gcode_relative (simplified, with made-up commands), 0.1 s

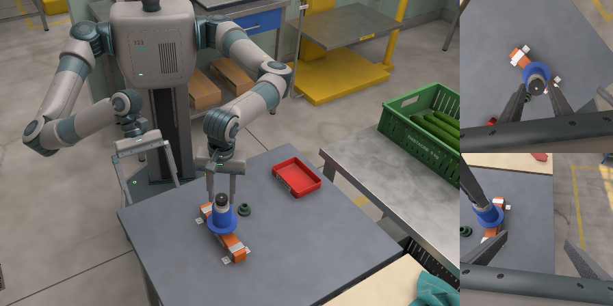R 714 -36 182, 56 18 -81, 30 -95 0, 128. L 757 153 174, 0 0 -100, -28 -96 0, 46. Base. Camera 1549 45 1049, -74 12 -66, 16 99 1

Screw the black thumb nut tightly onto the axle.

T2 G91 G1 X0.0 Y0.0 Z0.0 A0.3 B-0.1 C12.0 S46.4
